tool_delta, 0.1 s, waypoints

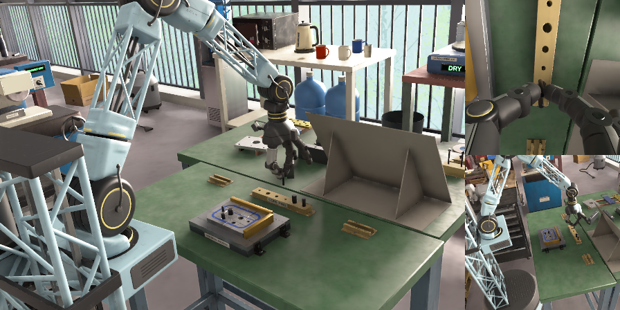R 100 642 1387, 3 100 4, 68 -5 73, 1, tips 0 -14 175, 30 107 171, 0 10 178, -30 104 172. Camera 767, -4 38 92, 100 9 0

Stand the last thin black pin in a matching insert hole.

R492451494500500500499t500513495i500497502m500479489r500494503
